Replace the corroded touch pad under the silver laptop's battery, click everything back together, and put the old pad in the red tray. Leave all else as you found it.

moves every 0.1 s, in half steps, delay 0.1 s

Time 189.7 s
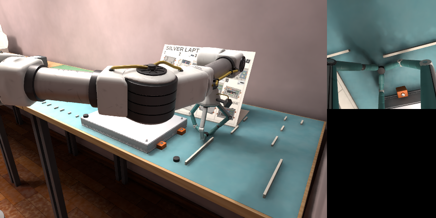C523 R537613435500600500401500487016t500485668i512507669m488507669e491540358

Rt500504497i495497496m505497496
Rt500507495i492495494m508496494
R496500499
Rt500506497
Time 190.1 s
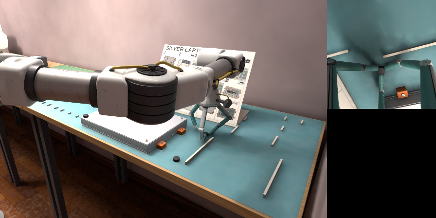C523 R537613435500600500401500487014t500486666i512507667m489506667e491540358

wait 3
R496496499
R496488501
R492474502
R487450507
R479430514
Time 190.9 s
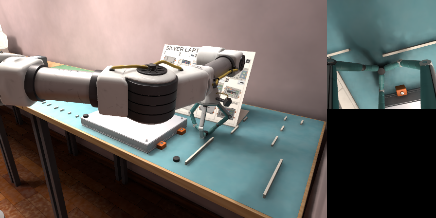C523 R536610436500600500401500487014t500486666i512507667m489507667e491539358

R464426528
R447432543e505478528
R428454558
R418476565
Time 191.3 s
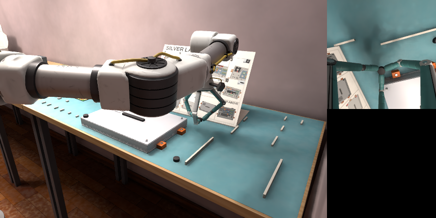C523 R529599442500600500401500487014t500486666i512507667m489507667e491536361

R421498560
R436510548
R460512529
R479512514t500505498i493494496
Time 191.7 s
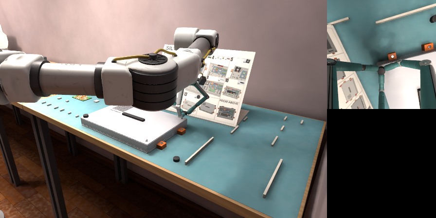C523 R517600451500600500401500487014t500486666i512507667m489507667e492536366

hold
hold
R498498499
hold
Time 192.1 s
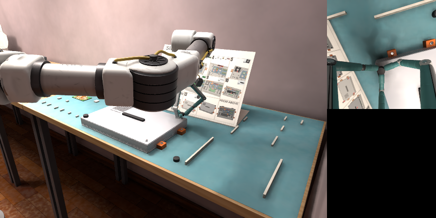C523 R516601452500600500401500487014t500485666i512506667m489507666e492537366

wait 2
R498502499
R498506499
R498512499
R498514501
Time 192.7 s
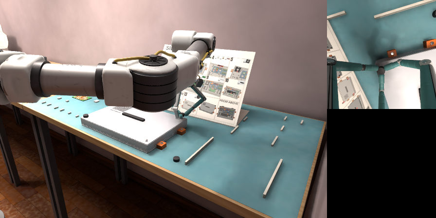C523 R517602452500600500401500487014t500485666i512506667m489507666e492537366

R496514501t500506497i492496496m506495497
R496510501
hold
R498500499
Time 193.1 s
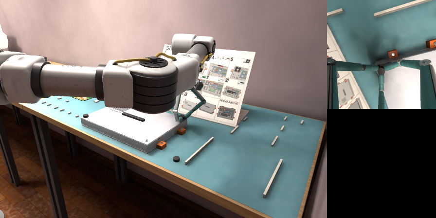C523 R517604452500600500401500487014t500485666i512507667m489506667e492538366

hold
hold
R497498497t500503499i496497498m504498499
Rt500500501i500499500m501500500
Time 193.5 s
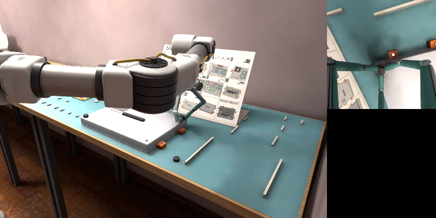C523 R517604452500600500401500487014t500486666i512507667m488506667e492538366

R497496497t500499500i501500500m499500500
Rt500498500i501501500m499501500
R499498496t500498500i502501500m498501500
R499496498t500497500i502501500
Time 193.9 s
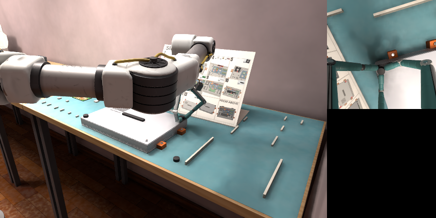C523 R517604452500600500401500487018t500483666i513508667m487507667e492538366

Rt500496500i503502500m497502500
R498494501m498501499
R498486501t500500499m498501499
R498478501t500501500i501501500m498501500
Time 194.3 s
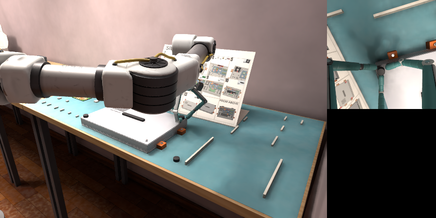C523 R517604451500600500401500487025t500479666i516509667m484508667e492538366

R496476501t500501501i501501500
R495480503t500500502m499501501
R495486503t500499501i501500500
hold
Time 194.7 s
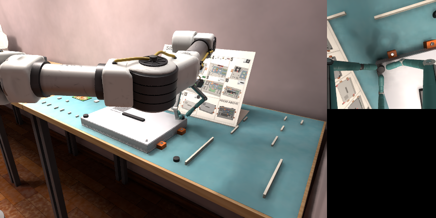C523 R517601452500600500401500487027t500480667i517510667m482509667e492537366

hold
R498496499
hold
Rt500502500i498499500m503499500
Rt500505500i496498500m505498500
hold
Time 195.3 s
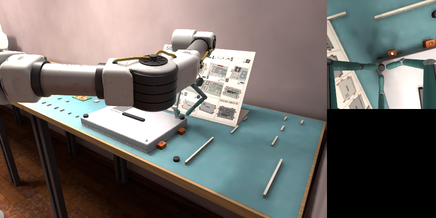C523 R517600452500600500401500487025t500481667i517510667m484509667e492537366

Rt500505500i496498500m504498500
Rt500505500i496498500m504497500
Ri496498500
Rt500505497i493496496m507496496
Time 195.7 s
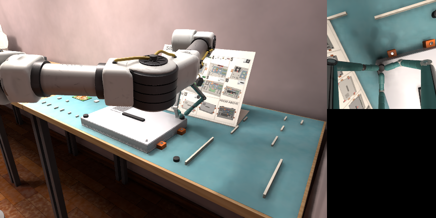C523 R517600452500600500401500487012t500488667i511507667m489506667e492537366

Rt500501500i499499500m501500500
hold
R496500499
R496506499
